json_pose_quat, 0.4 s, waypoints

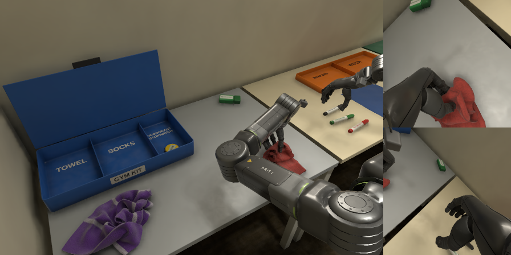R 478 -307 153, 0 0 -100, 98 21 0, 60, tips 15 9 124, 21 84 125, 4 84 125, -13 85 121, -28 86 109. L 484 -35 29, -41 -3 -91, -91 -6 41, 11, tips 14 -24 125, 21 -50 125, 4 -51 126, -13 -48 122, -28 -90 109. Base. Camera -42 607 777, 69 -35 -64, -47 -88 -3
{"right": {"position": [0.478, -0.307, 0.153], "rotation": [0.000, -0.630, -0.777, -0.001], "gripper": 0.060, "thumb": [0.015, 0.009, 0.124], "index": [0.021, 0.084, 0.125], "middle": [0.004, 0.084, 0.125], "ring": [-0.013, 0.085, 0.121], "little": [-0.028, 0.086, 0.109]}, "left": {"position": [0.484, -0.035, 0.029], "rotation": [0.154, 0.716, -0.666, -0.140], "gripper": 0.011, "thumb": [0.014, -0.024, 0.125], "index": [0.021, -0.050, 0.125], "middle": [0.004, -0.051, 0.126], "ring": [-0.013, -0.048, 0.122], "little": [-0.028, -0.090, 0.109]}, "base": [0.000, 0.000, 0.000]}

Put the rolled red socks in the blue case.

{"left": {"position": [0.469, -0.036, 0.089], "rotation": [0.047, 0.731, -0.680, -0.044], "gripper": 0.000, "thumb": [0.016, -0.046, 0.119], "index": [0.020, -0.038, 0.121], "middle": [0.005, -0.045, 0.123], "ring": [-0.012, -0.048, 0.122], "little": [-0.027, -0.090, 0.109]}}
